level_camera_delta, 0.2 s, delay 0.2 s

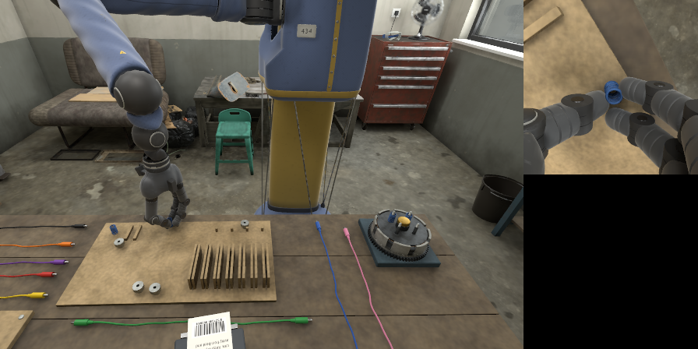R -249 540 554, 0 100 -1, 55 1 84, 2, tips 0 -13 175, 15 16 178, -15 6 176. Base. Camera 579, 1 57 82, 100 -1 0

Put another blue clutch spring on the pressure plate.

R501487500500500500498t500506498i500491497m500498499 B500500500
